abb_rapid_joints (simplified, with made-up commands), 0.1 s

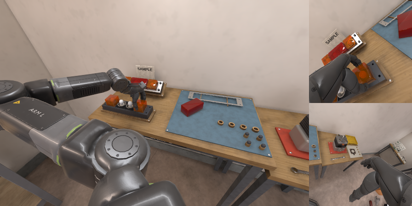R joints 122 25 -70 102 -95 107 -106, 432 -56 337, 0 0 -100, 100 0 0, 96, tips 15 -12 123, 21 106 124, 4 106 125, -13 107 122, -28 104 102. L joints 79 141 -86 122 76 -47 39, 157 629 71, 1 -2 -100, -67 -74 0, 57, tips 14 -10 124, 24 -81 125, 6 -81 125, -10 -43 56, -22 -42 51. Torso joints 246. Base. Head 69 36. Camera 64 85 483, 25 76 -61, 93 -36 -8
T_ROB_R: MoveAbsJ [122.3,25.4,-70.5,101.6,-95.4,106.9,-106.0], v10, fine, tool0;
T_ROB_R: g_MoveTo 96.0;
T_ROB_R: Set_thumb [14.9,-12.0,123.1];
T_ROB_R: Set_index [21.1,105.6,124.2];
T_ROB_R: Set_middle [4.0,106.3,125.3];
T_ROB_R: Set_ring [-12.5,106.7,121.6];
T_ROB_R: Set_little [-28.1,104.3,102.2];
T_ROB_L: MoveAbsJ [79.2,141.2,-86.1,121.7,75.8,-46.8,38.7], v10, fine, tool0;
T_ROB_L: g_MoveTo 56.7;
T_ROB_L: Set_thumb [14.4,-9.7,123.8];
T_ROB_L: Set_index [23.5,-81.4,125.0];
T_ROB_L: Set_middle [6.2,-81.4,125.1];
T_ROB_L: Set_ring [-10.4,-42.7,56.1];
T_ROB_L: Set_little [-21.8,-41.7,51.0];
Set_torso [246.0];
Set_base [0.0,0.0,0.0];
Set_head [68.8,35.6];

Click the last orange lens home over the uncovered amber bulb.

T_ROB_R: MoveAbsJ [122.2,25.6,-70.5,101.7,-95.4,106.8,-106.1], v10, fine, tool0;
T_ROB_L: MoveAbsJ [76.3,139.7,-78.7,122.7,77.5,-52.0,44.1], v300, fine, tool0;
T_ROB_L: g_MoveTo 61.9;
T_ROB_L: Set_thumb [14.4,-5.7,123.8];
T_ROB_L: Set_index [23.5,-85.4,125.0];
T_ROB_L: Set_middle [6.3,-85.4,125.0];
T_ROB_L: Set_ring [-10.6,-43.0,56.0];
T_ROB_L: Set_little [-21.1,-40.8,51.8];
Set_base [-0.1,0.0,0.0];
